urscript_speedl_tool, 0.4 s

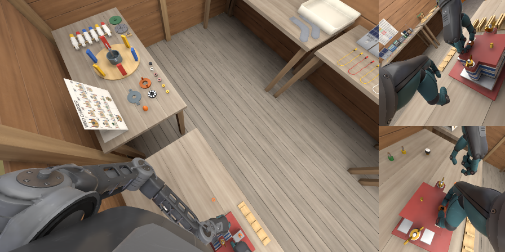R 241 866 -376, -2 95 -32, -54 26 80, 7, tips 17 30 107, 18 60 109, 6 44 68, -10 41 60. L 148 846 -238, -1 100 0, -100 -1 -6, 18, tips 17 -24 107, 17 -70 108, 6 -43 74, -10 -40 66. Base. Camera 997, 0 94 33, 100 0 0

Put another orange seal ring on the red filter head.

speedl(in_tool([-0.001, 0.003, 0.005, 0.00, 0.00, 0.00]), a=5) # right
rq_move(244) # right
set_thumb([0.000, 0.000, 0.000]) # right
set_index([0.000, 0.000, 0.000]) # right
set_middle([0.000, 0.000, 0.000]) # right
set_ring([0.000, 0.000, 0.000]) # right
speedl(in_tool([0.000, 0.000, 0.000, 0.00, 0.00, 0.00]), a=5) # left
rq_move(207) # left
set_thumb([0.000, 0.000, 0.000]) # left
set_index([0.000, 0.000, 0.000]) # left
set_middle([0.000, 0.000, 0.000]) # left
set_ring([0.000, 0.000, 0.000]) # left
set_base([0.000, 0.000, 0.000])
